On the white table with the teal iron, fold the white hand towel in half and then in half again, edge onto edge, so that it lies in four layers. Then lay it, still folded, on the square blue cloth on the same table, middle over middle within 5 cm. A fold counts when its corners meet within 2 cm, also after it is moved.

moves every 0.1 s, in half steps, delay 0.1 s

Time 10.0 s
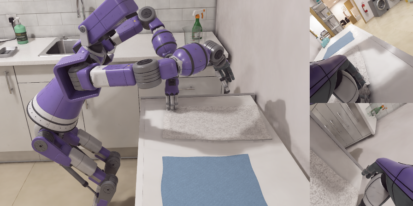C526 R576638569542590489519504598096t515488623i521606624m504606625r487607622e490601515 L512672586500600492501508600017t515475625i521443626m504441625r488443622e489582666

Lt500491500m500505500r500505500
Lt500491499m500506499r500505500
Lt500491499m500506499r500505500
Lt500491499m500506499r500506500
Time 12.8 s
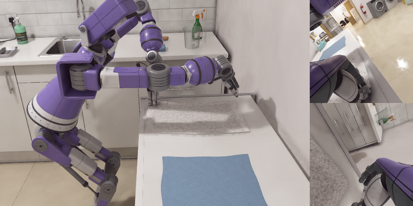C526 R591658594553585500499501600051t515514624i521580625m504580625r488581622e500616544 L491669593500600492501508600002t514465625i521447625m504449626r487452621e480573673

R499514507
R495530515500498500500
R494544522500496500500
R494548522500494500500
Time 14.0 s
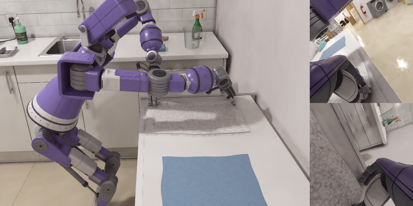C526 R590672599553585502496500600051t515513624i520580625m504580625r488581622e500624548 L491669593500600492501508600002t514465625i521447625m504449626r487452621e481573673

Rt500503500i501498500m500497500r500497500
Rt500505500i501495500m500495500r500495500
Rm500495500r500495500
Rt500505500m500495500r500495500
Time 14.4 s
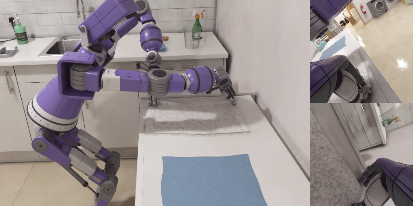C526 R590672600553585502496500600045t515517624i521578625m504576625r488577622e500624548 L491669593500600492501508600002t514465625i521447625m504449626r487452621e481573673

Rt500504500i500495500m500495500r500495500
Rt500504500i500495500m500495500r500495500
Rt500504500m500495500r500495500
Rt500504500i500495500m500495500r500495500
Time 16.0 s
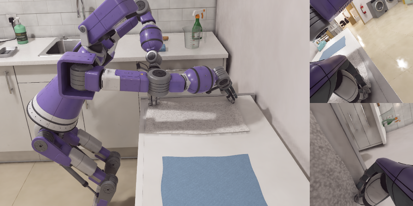C526 R590672600553585502496500600007t515535625i521562626m504552626r488552622e500624548 L491669593500600492501508600002t514465625i521447625m504449626r487452621e481573673

Rt500506500i500493500m500494500r500495500
Rt500506500i500491499
Rt500506500i500491499
Rt500507499i500491498
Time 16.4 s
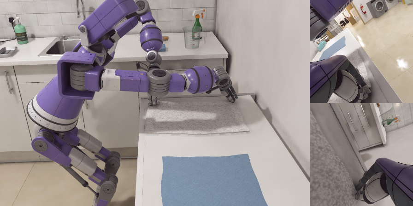C526 R590672600553585502496500600000t515540625i521555627m504548626r488547622e500624548 L491669593500600492501508600002t514465625i521447625m504449626r487452621e481573673

Rt500507499i500492498
Rt500507497m500497498
Rt501511495i499493497m500495497
Rt502516493i499490496m501494496
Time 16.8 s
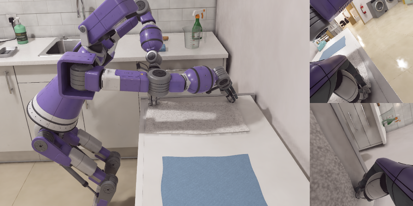C526 R590672600553585502496500600000t515543625i521551626m504548626r488547622e500624548 L491669593500600492501508600002t514465625i521447625m504449626r487452621e481573673

hold
hold
hold
R499496498
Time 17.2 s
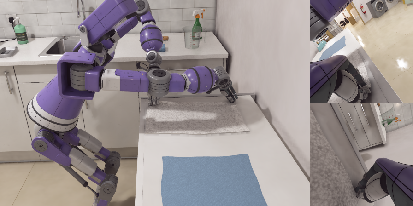C526 R590672600553585502496500600000t515544624i521551626m505547626r488547622e500624548 L491669593500600492501508600002t514465625i521447625m504449626r487452621e481573673

R498488496t501507497i500497498m500502499r499506501e503486492
R499478492500502500500t500488501i500512501m499517501r499517501
R499476487502504499500t500472501i501525501m499528501r499527501
R498480484503506501500t501473501i500525500m500525501r500525500
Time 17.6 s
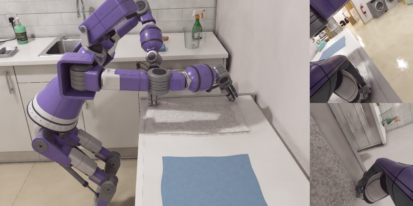C526 R589668598553585501498500600012t515535625i522561627m504562626r486562623e500621545 L491669593500600492501508600002t514465625i521447625m504449626r487452621e480573673

R499486481503506501500t500478500i499518499m500514499r501515499
R498492484502506499500t500490499i499509499m500509499r501510498
R498498486
hold
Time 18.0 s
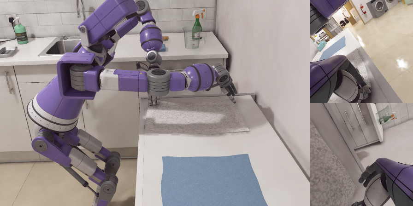C526 R589666595553585500502499600051t515514624i521580626m504579626r487580622e500620539 L491669593500600492501508600002t514465625i521447625m504449626r487452621e480573673

R499502498
hold
hold
hold
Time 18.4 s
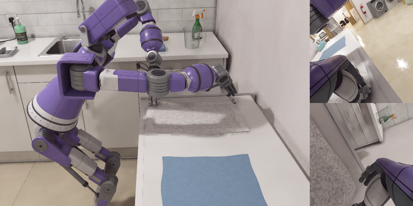C526 R589667594553585500501499600052t515513624i521581626m504581626r487581621e500620539 L491669593500600492501508600002t514465625i521447625m504449626r487452621e480573673

R497506508500498500500
R496514517500496500500
R495520519498494501500
R497522514
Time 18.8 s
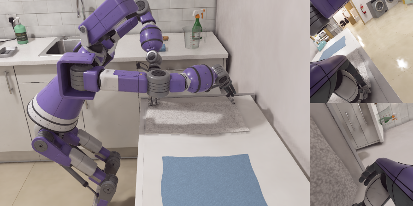C526 R588669597553585501499499600052t515513624i521581626m504581626r487581621e500622541 L491669593500600492501508600002t514465625i521447625m504449626r487452621e480573673

R498522505500498500500
R499520503
R500512500
hold
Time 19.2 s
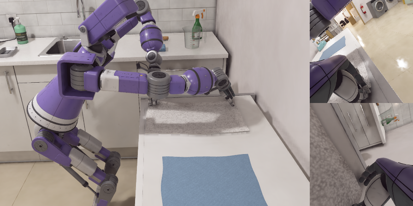C526 R588672598553585502498499600052t515513624i520580626m504581626r487581621e500624542 L491669593500600492501508600002t514465625i521447625m504449626r487452621e480573673

Rt500501500
hold
hold
Ri501501500
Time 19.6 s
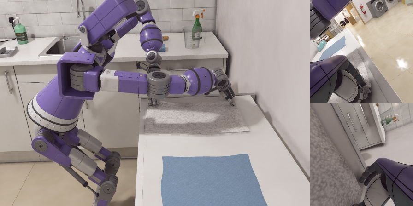C526 R588672598553585502498499600052t515513624i520580626m504581626r487581621e500624542 L491669593500600492501508600002t514465625i521447625m504449626r487452621e480573673

R502504499t501503500i501497500m500497500r500497500
Rt501505500i501495500m500495500r500495500
Rm500495500
Rt500505500i500495500m500494500r500495500
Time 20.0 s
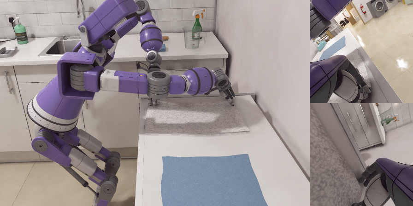C526 R588672598553585502498499600046t515516624i521578626m504576626r487577621e500624542 L491669594500600492501508600002t514465625i521447625m504449626r487452621e480573673

Rt500504500i500494500m500494500r500495500
R501504497500500500500t500504500m500494500
Rt500504500i500494500m500494500r500495500
Rt500504500i501494500m500494500r500495500
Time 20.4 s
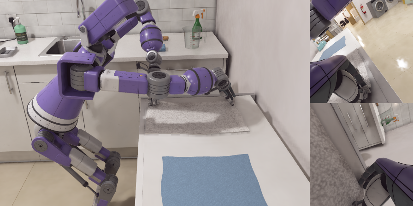C526 R588672598553585503498498600036t515520624i520574626m504569626r487572621e500624542 L491669593500600492501508600002t514465625i521447625m504449626r487452621e480573673

Rt500504500i501494500m500494500
R499504498501500502500t500504500i501493500m500494500r500496500
Rt500505500i500493500m500494500r500496500
R501506497t500505500i500492500m500494500r500496500
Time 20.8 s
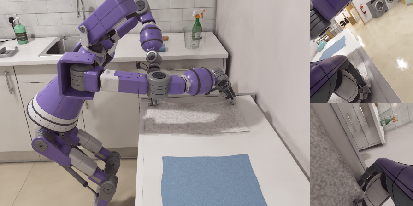C526 R588672598553585503498497600026t514524624i521569626m504562626r487567621e500624542 L491669593500600492501508600002t514465625i521447625m504449626r487452621e480573673

R501506497502500499500t501505500i500492499m500494500r500496500
Rt501505500i500491499m500494500r500496500
R501506497503500501500t500505500i500491499m500494500r500496500
R501506497503500501500t500505500m500494500r500496500
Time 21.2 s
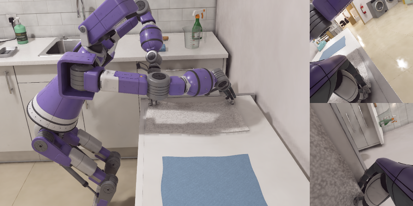C526 R588672598553585505498495600013t515529625i521560626m504555626r487562621e500625541 L491669593500600492501508600002t514465625i521447625m504449626r487452621e480573673

Rt500506500i500494500m500494500r500496500
R499506498502500499500t501507499i500494499m500493499r500495500
Rt501507499i500493499r500495500
Rt501508499i500493499r500495500
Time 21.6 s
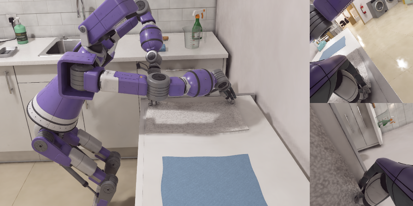C526 R588672598554584507498494600004t514532625i521555626m504549626r487556621e499625541 L491669593500600492501508600002t514465625i521447625m504449626r487452621e480573673

Rt501503499r500495500
Ri500494499r500495500
Rt501506499i500497499r500494500
Rt502512497i500495498m501496498
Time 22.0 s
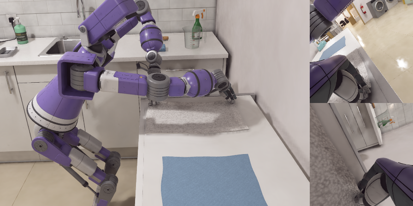C526 R588672598554584507498494600003t514532625i521551626m504548626r487550622e499625541 L491669593500600492501508600002t514465625i521447625m504449626r487452621e480573673

Rt502518495i500493497m501495497
R502502495t502520494i499492497m501494497 L500498500
R500488489 L499488498
R498470484 L498476494
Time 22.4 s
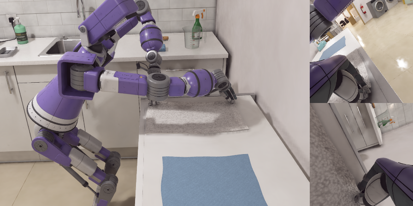C526 R588671597553584506498494600001t514533625i520550625m504549626r487547622e499625540 L491669593500600492501508600002t514465625i521447625m504449626r487452621e480572673

R497454477e500470474 L494464490500498500500
R497446473501502502500e497464473 L493460488
R496440460501506502500i500491497 L491452484500504500500
R495436446500510500500 L492442480500510500500e480480504
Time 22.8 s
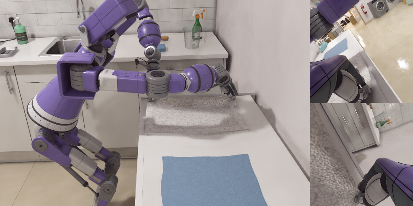C526 R587661592553585506500494600001t514534625i520550626m504549626r487547622e499619534 L489660591499600492501508600002t514465625i521447625m504449626r487452621e476566672

R494430433500512500500 L489434474500512500500e484490513
R492430430500512500500 L489432474500510500500e490498517
R492432430500512500500 L489432474500510500500e493500514
R493430427500514500500 L491430473500512500500e495498509
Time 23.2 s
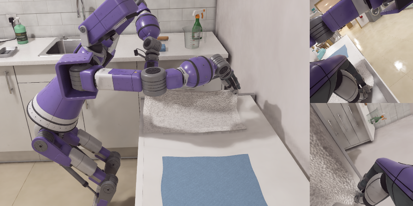C526 R586647578554584501508494599001t514534625i521550626m504549626r487547622e495611521 L487647586499600492509508599002t514465625i521447625m504449626r487452621e473565675

R494430422500514500500 L488428472500512500500e498500505
R493430425500514500500 L489430474498512501500e504506505
R489436427500514500500 L491436478499514503500e512514504
R487436427500514500500 L492438480501514502500e517520499
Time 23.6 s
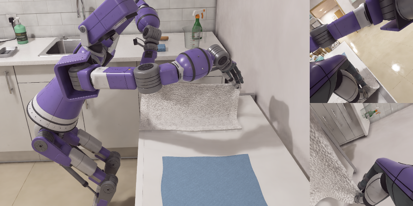C526 R584632562553585496518494598001t514534625i521550626m504549626r487547622e490603512 L485632581499600492518508598002t514465625i521447625m504449626r487452622e474566676

R485440424500516500500 L492442480500516500500e522522495
R483444427500516500500 L492446482500516500500e522522491
R480446426500518500500 L493448483498518501500e524520486
R477450425500518500500 L493450483501518502500e525522483
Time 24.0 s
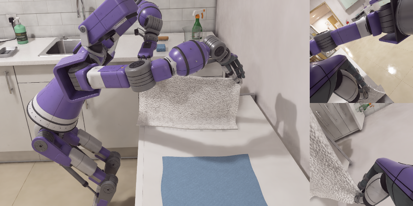C526 R580621547552585490529494595001t514534625i521550626m504549626r487547622e483598504 L484621577498600492529508595002t515465625i521447625m504449626r487452622e478570674

R477448425500518500500t503520494 L493452483501520502500e523518477
R477452425498518501500 L494456485501518502500t502482494e518512475
R475450426498520501500 L495458487500518500500
R474456426500518500500 L495462489500518500500e515508474
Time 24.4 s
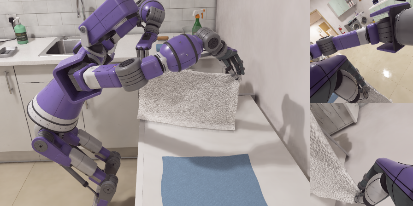C526 R574610532550585483542494591001t514534625i521550626m504549627r487547622e476594498 L484611574497600493541508591002t515465625i521447625m504449626r487452622e482572669

R469464426500520500500 L495466489500520500500e521516472
R468474429500520500500 L496470491499522503500
R467480431500522500500 L497476493501522502500
R464488435500522500500 L498484494500522500500
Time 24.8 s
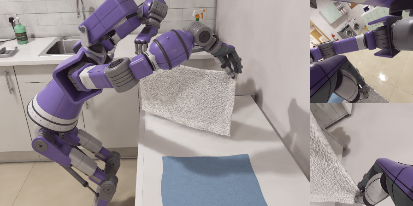C526 R567604517547585476554493584001t514534625i521550626m504549627r487547622e468593491 L483604572496600493554508584002t515464625i521447625m504449626r487452622e485575664

R461494438498522501500 L498492496500522500500
R463498442498522501500 L503500503500522500500
R477510455497520499500 L514512514501522502500
R494522476499516498500 L523522525501518502500
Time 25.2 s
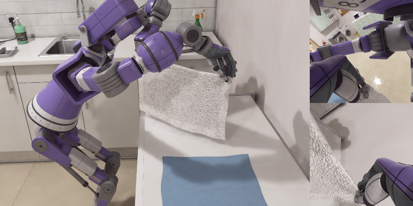C526 R560604506543585469566494575001t514534625i521550626m504549626r487547621e461595485 L485604573495600494566508575001t515464625i521447625m504449626r487452622e487577660

R521536509500510500500 L535534537500510500500
R542546532 L544544549500504500500
R552550547 L548550553
R553548549 L548550552
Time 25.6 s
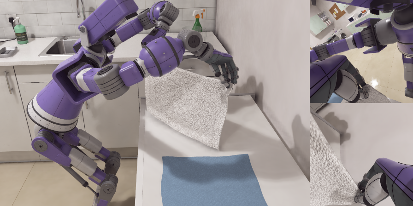C526 R565612511542585468569493572001t514534625i521550626m504549626r487547621e464596487 L493611581494600494569508572002t515464625i520447625m504449626r487452622e490584665

R553550549 L546550552
R553550549 L546550552
R553550549 L547550554
R553550549 L548550553
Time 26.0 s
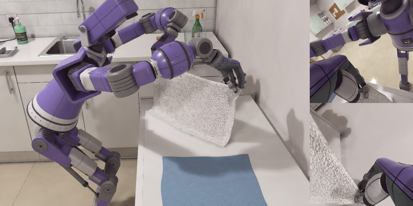C526 R576621522541585468569494572001t514534625i521550626m504549626r487547621e473598494 L503621592494600494569508572002t515464625i520447625m504449626r487452622e490591672

R552550547 L548550552
R552550547 L547552550
R552552547 L546552552
R552552546 L546552552
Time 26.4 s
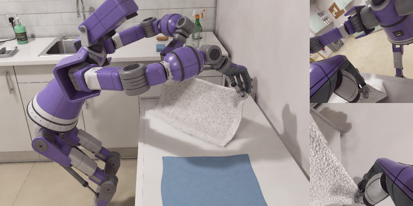C526 R585631532541585468569494572001t514534625i521550626m504549626r487547621e482601502 L513631602494600494569508572002t515464625i520447625m504449626r487452622e491597676

R552554547 L546552552
R552554547e543518560 L546554552
R550552546 L545554551e499514507
R549550545 L544552549
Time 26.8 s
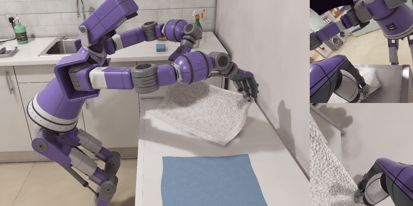C526 R595641542541585468569494572001t514534625i521550626m504549626r487547621e491604514 L522641612494600494569509572002t515464625i520447625m504449626r487452622e491602678

R541544537 L537542541
R531530526 L526532530
R516516513 L511518517
R507508501 L503508507
